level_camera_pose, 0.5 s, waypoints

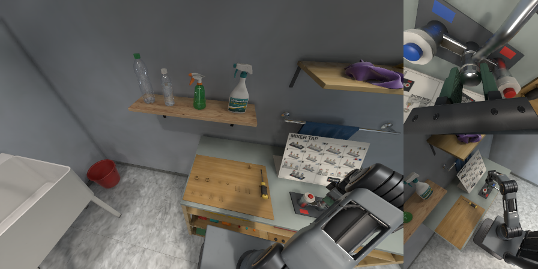R 644 695 278, 0 100 0, -87 0 -49, 33. Base. Camera 808, 0 68 74, 100 0 0
R661674320500600500413500451033 B500500500

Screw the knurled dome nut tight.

R661674320500600500410500456023
